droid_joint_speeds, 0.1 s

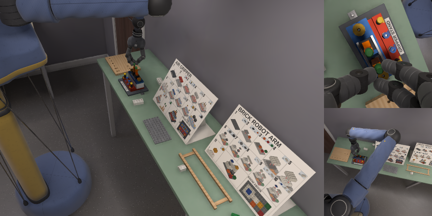R joints 95 42 -113 109 -70 4 23, 673 -220 170, -11 5 -99, -68 73 11, 0, tips 0 -13 176, 15 14 179, -15 4 175. Torso joints 907. Base. Camera -207 -1364 1004, 54 54 -65, 73 -69 4

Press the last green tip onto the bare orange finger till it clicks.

[-0.05, -0.01, -0.01, -0.03, 0.03, -0.03, -0.02, 1.00, 0.000, 0.000, 0.000, 0.000, 0.000, 0.000, 0.000, 0.000, 0.000, 0.000, 0.000, 0.000, 0.00]
